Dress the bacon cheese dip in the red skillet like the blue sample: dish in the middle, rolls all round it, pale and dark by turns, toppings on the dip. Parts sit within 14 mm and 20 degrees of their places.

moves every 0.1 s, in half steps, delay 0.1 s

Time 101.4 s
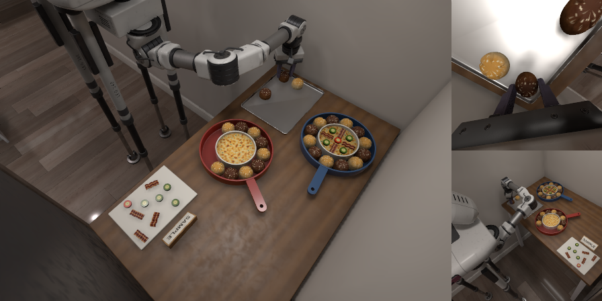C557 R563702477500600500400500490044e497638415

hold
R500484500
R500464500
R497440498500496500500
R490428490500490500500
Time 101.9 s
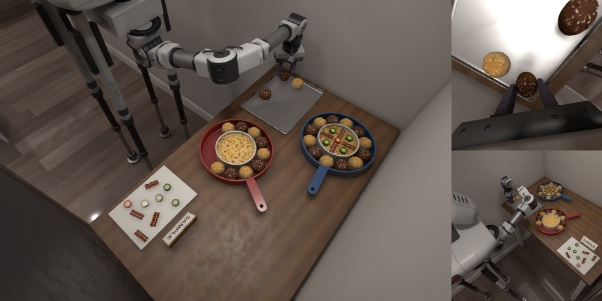C557 R563697477500600500401500490043e496635415

R475436467500480500500e472478474
R457456444499472502500e455488453
R442478423499466502500e440494436
R435490416500464500500e427500427
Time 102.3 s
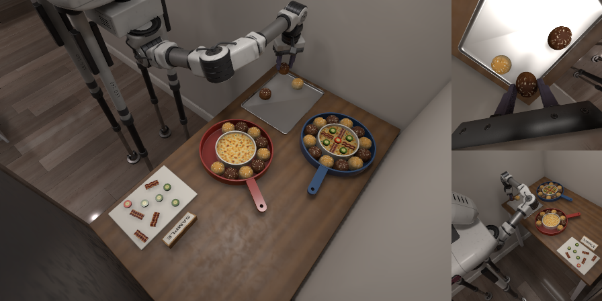C557 R557686468500600500403500474043e488631406

R430500409500462500500e418510425
R431502408499462502500e416512431
R431502408499462502500e413514439
R430500409499462502500e410516444
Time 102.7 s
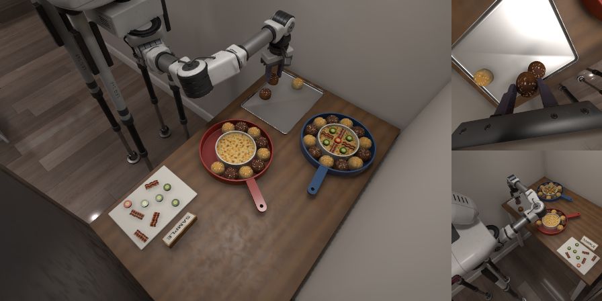C557 R544685452500600500412500452043e474633395

R430500409499462502500e406520449
R431500408499462502500
R431502408499462502500
R430500409499462502500
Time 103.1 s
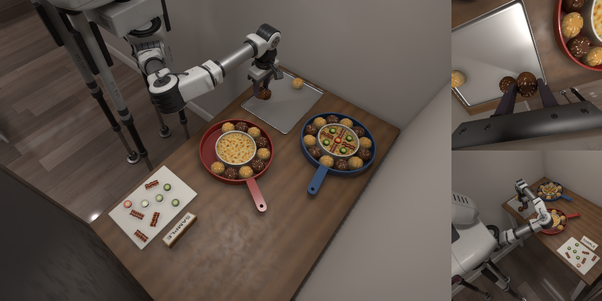C557 R528685431500600500431500428043e450637382

R430500409499462502500
R431500408499462502500e400510484
R431500408499462502500e396494493
R430500409499462502500
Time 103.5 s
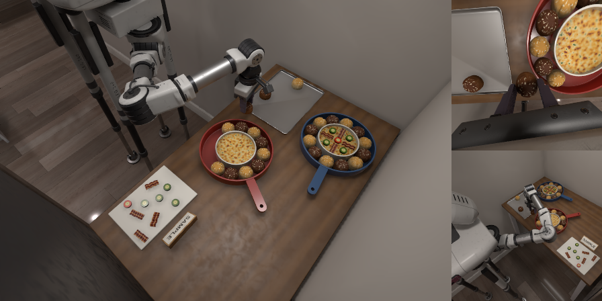C557 R516685414500600500450500413043e434640378

R430500409499462502500
R430502409500462503500e409496510
R431506408500462503500e411494514
R432508410500462500500e422506515
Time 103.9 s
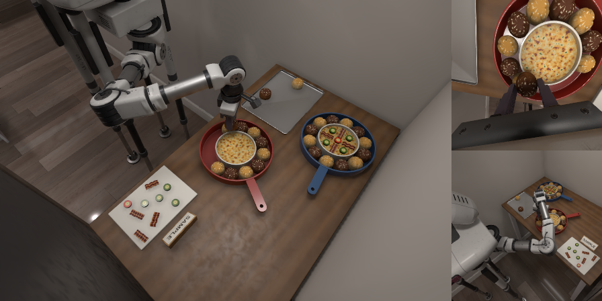C557 R499685392500600500479500402043e409640379

R433514412500462500500e429526513
R437516417499464502500
R452514437499474502500e455502514
R468508459499484502500e469478515
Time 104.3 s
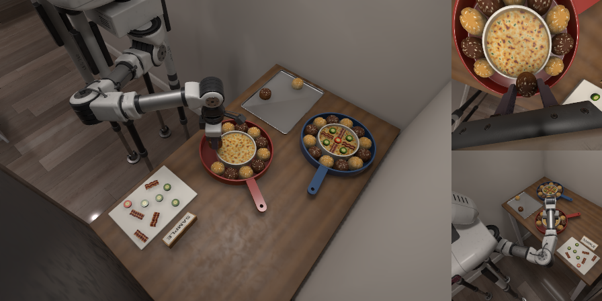C557 R487688377500600500502500400043e399644381

R485504479e486478509
R495502494500498500500
R500500500
hold
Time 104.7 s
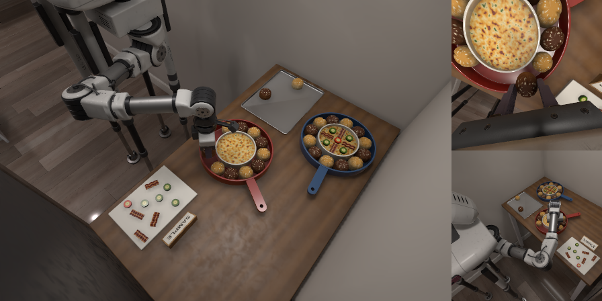C557 R483689371500600500509500400043e394641383

hold
hold
R503512500
R506524499
R506540499
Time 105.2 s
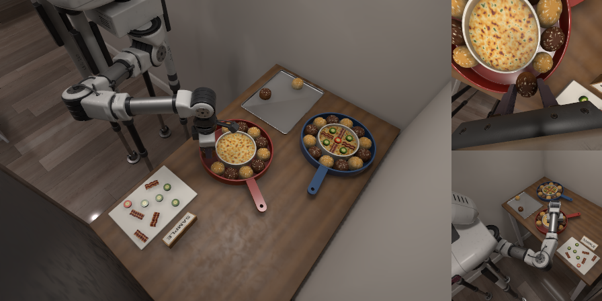C557 R483691371500600500509500400043e395642383

R503546500500502500500
R500540500500514500500
R500528500498524499500
R500518500498526499500
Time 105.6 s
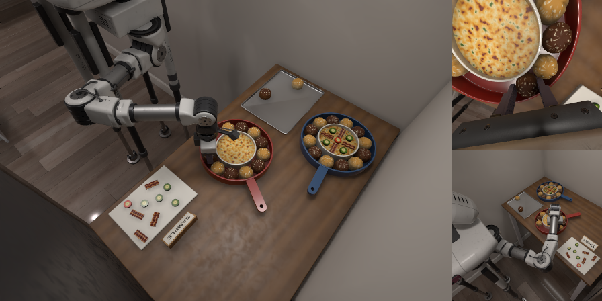C557 R484699371500600500503500400043e395645382

R500512500500522500509
hold
hold
hold
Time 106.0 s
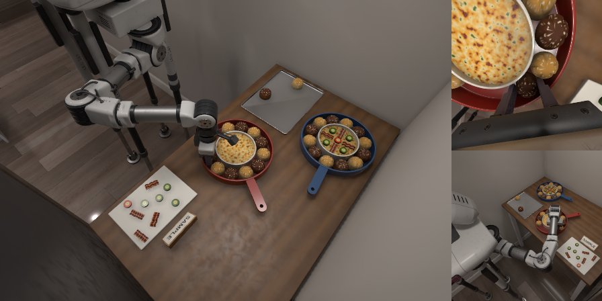C557 R484701371500600500491500400048e395646382

hold
hold
R500486500
R502468501500500500510
R509454509500502500500
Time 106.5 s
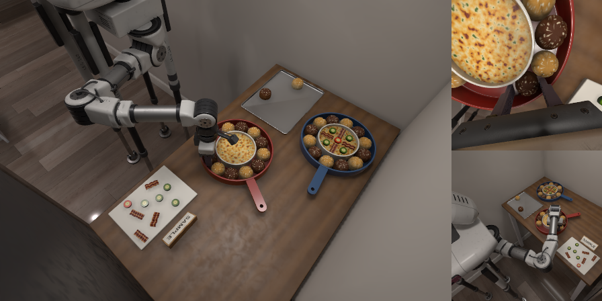C557 R484698371500600500491500400061e395645383

R517450517
R539462541500504500500
R561476562500506500500
R575488574500506500500
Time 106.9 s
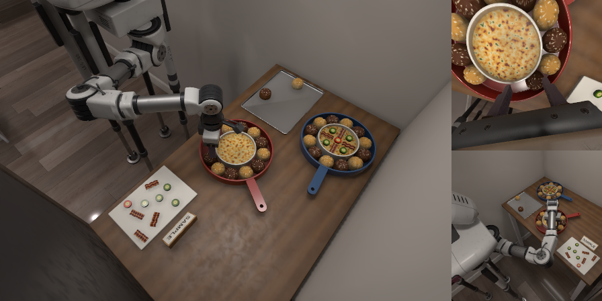C557 R490691377500600500488500401062e398640382

R577496578500504500500
R578500579501506498500
R578500579501506498500
R579500578501506498500
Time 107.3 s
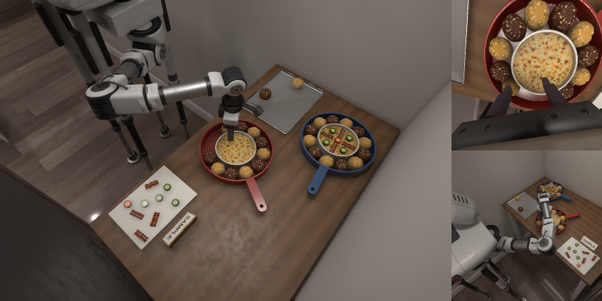C557 R506690393500600500484500401062e414636379

R578500579500506500500e594494500
R578500579500506500500
R578500579501504498500
R578500579501504498500
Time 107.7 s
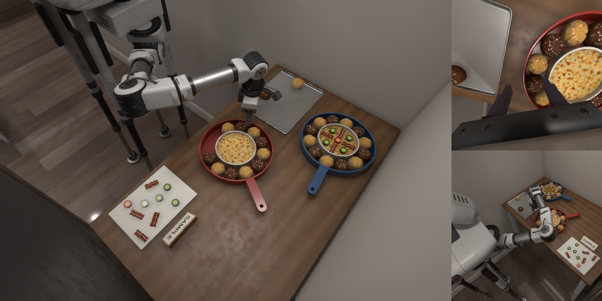C557 R522690410499600500480500402062e434634380

R577500578500506500500
R578500579500506500500
R578500579500506497500
R578500579500506497500
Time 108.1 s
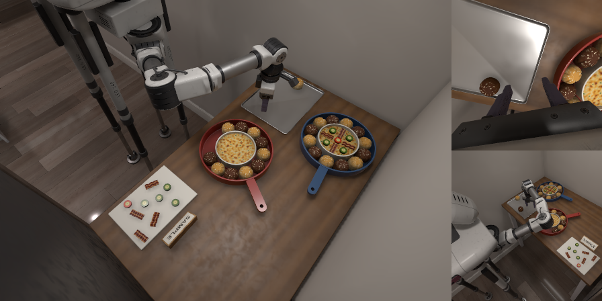C557 R538690426499600500476500403062e455632385

R578498577501506498500
R578500577501506498500
R577502578
R578506579500504500500
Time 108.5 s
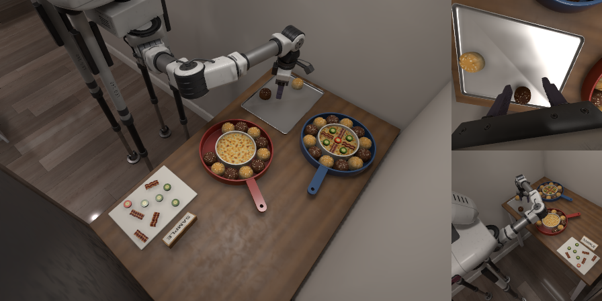C557 R554690442500600500472500404062e474632395

R577508578500506500500
R576512575501506498500
R570514571500506497500
R553514553
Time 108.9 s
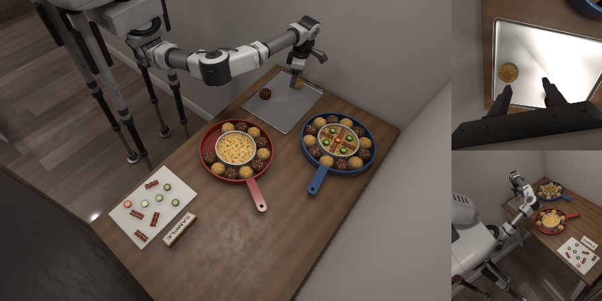C557 R570692458500600500469500405062e491634409

R534510535
R517504515
hold
hold
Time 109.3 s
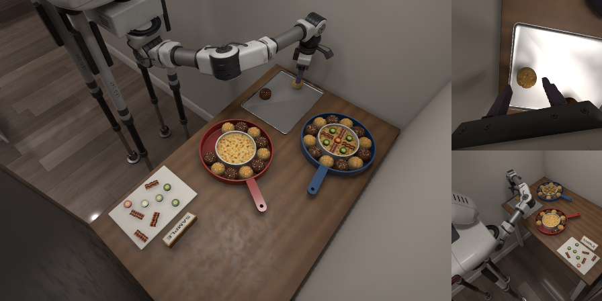C557 R576694465500600499468499405062e499636418

hold
R500500500
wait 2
R500506500502502501500
R500516500
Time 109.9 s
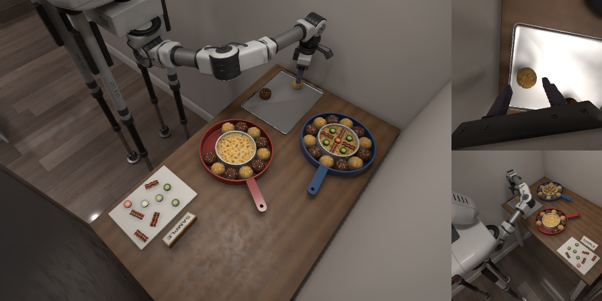C557 R576694465500600500467500405062e499636418

R502530501
R502538501
R502534501
R500522500
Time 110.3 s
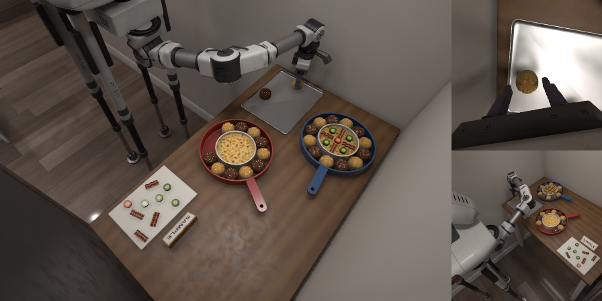C557 R576700465500600500467500406062e499638418

R500510500
hold
hold
R500500500500500500481
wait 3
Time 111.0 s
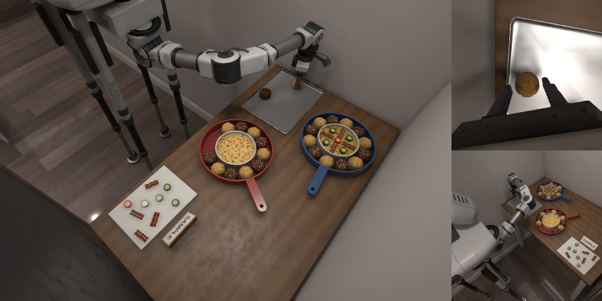C557 R576702465500600500467500406062e500640418

hold
hold
hold
hold
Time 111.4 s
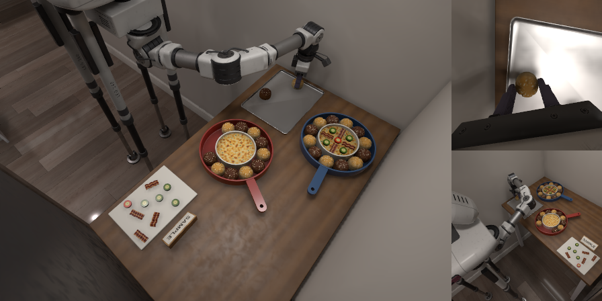C557 R576702465500600500467500406045e500640418

hold
hold
R500482500
R498462499
R495440496
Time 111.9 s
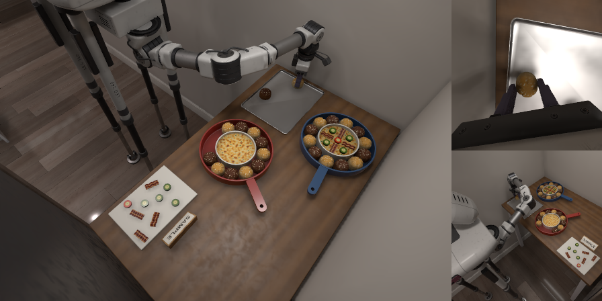C557 R576700465500600500467500406043e500639418

R488428489
R467436471
R444456452500502500500e448476445
R424478435e433486426
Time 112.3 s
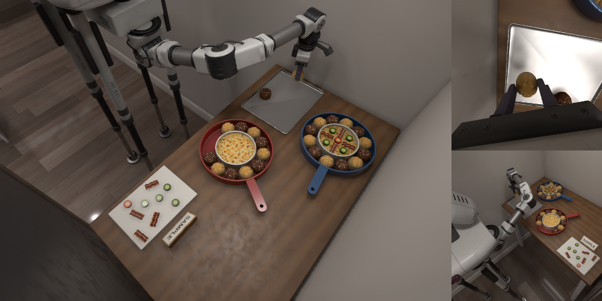C557 R572687461500600500467500406043e496632416

R414492428500502500500
R411500425499502502500
R411502422
R411502422500502503500
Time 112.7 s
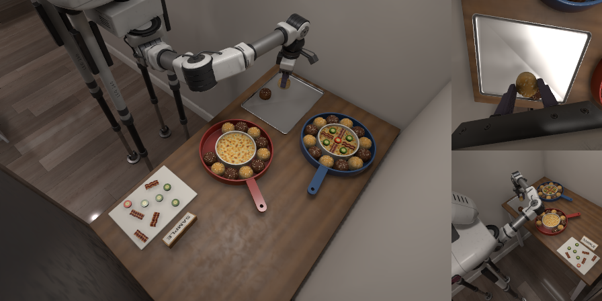C557 R554685446500600500465500406043e480630400

R411502422
R411502425500502500500
R409502424500504500500
R411500422
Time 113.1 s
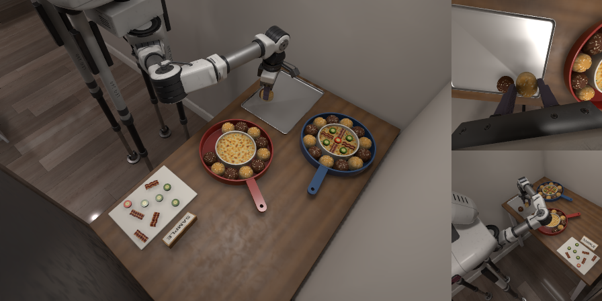C557 R536685430501600500464500407043e459629388

R411500422500502503500
R412502424
R412502424499502502500e393516484
R411500422
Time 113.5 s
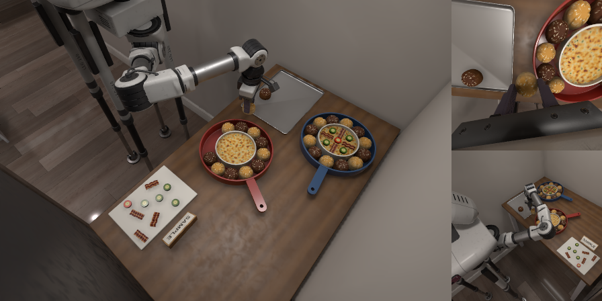C557 R517685414500600500462500407043e436630381

R411502422499502502500
R411506425
R411510425500504503500
R414514425
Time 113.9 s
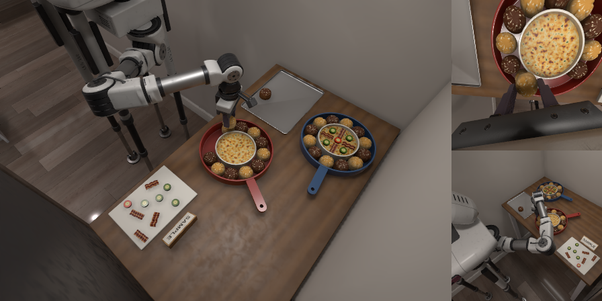C557 R499686398500600500461500408043e413634380

R419516431500502500500
R437514447
R459510465
R481504481
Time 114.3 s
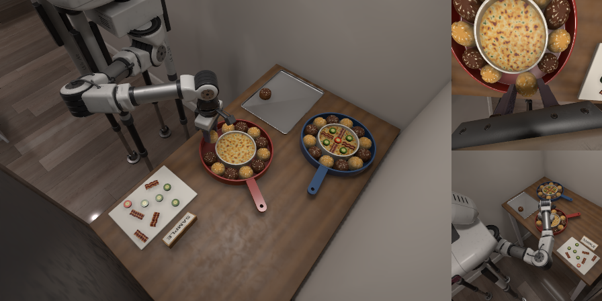C557 R484689385501600500460501408043e395638384

R495502494499502502500
R500500500
hold
hold
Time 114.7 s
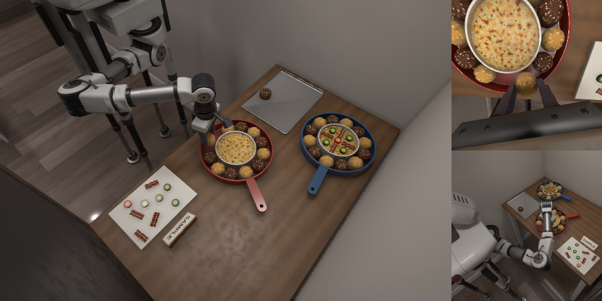C557 R483689384500600500459500409043e393639385

R500512497
R498526496
R498540496
R498548499500502500500
R500542500500514500500
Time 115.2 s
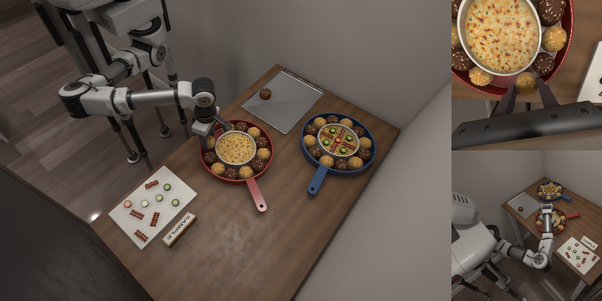C557 R482694383500600500459500409043e392641384

R500528500500526500500e500516497
R500516500500526500500
R500512500501520498508
R500506500500512500500
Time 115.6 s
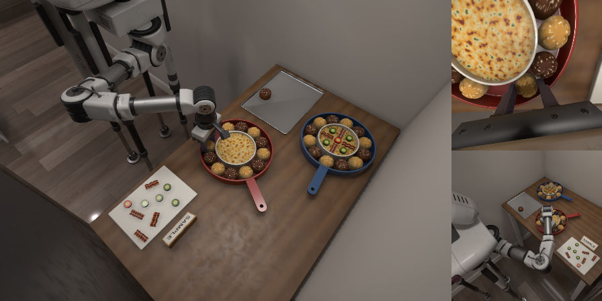C557 R482701383500600500445500416043e392644384

hold
R500500500500500500500
hold
hold
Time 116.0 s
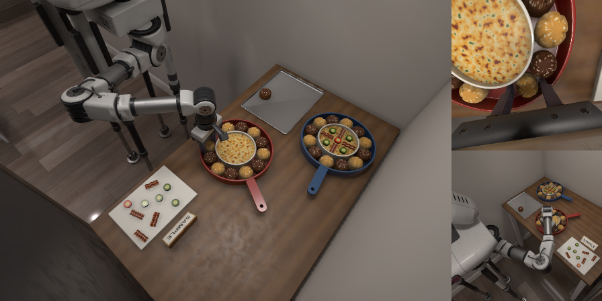C557 R482701383500600500443500418051e392644384

hold
hold
R500484500
R502468501500500500511
R507454510500502500500
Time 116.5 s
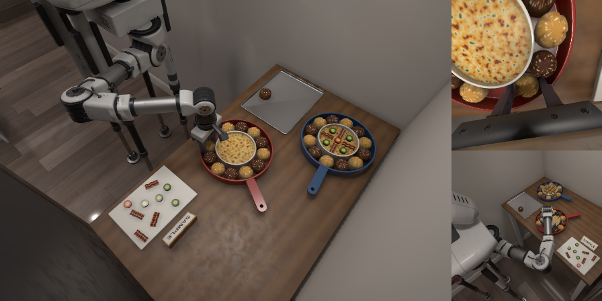C557 R482700383500600500443500418051e392644384

R519450521
R540460547500504500500
R559476568500504500500
R571490582500506500500
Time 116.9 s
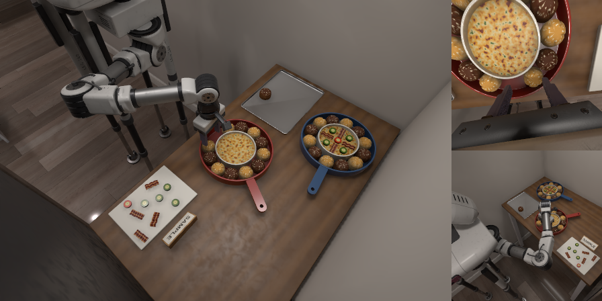C557 R486691388500600500441500419062e397638383

R574496586500506500500
R574500586500506500500
R574500586501506498500
R575500587501506498500
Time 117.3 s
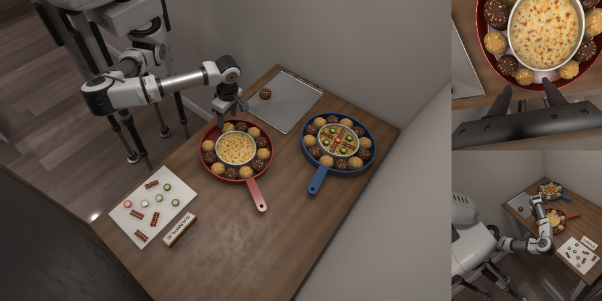C557 R501689406500600500438499422062e415633380

R575500587501506498500
R575500587e609492510
R574502586500504500500
R574506586500506500500
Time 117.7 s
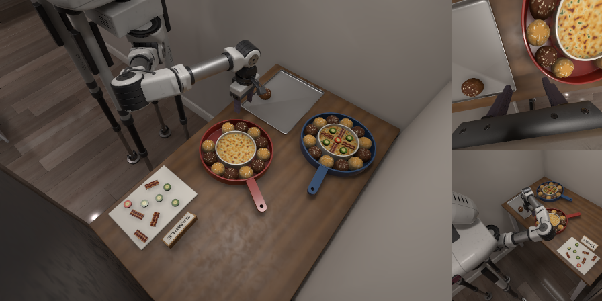C557 R517689424500600500435500424062e437629382

R574508586501506498500
R570512583501506498500
R567514578501506498500
R552512561
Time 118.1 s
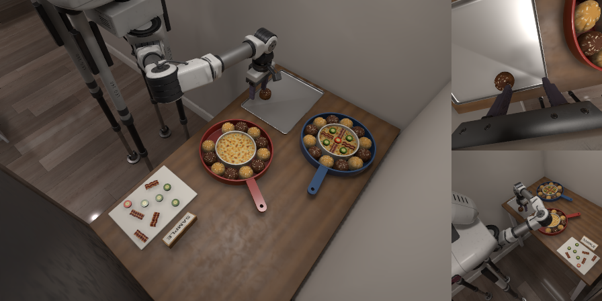C557 R532691441499600500432500427062e459628388

R533510539
R515504516
R506502505
R500500500500502500500
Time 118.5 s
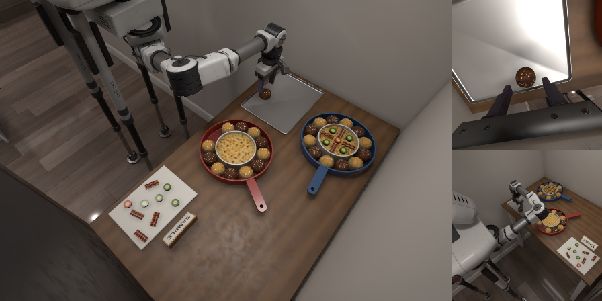C557 R539693451500600500431500428062e470628393

hold
hold
hold
R500508500
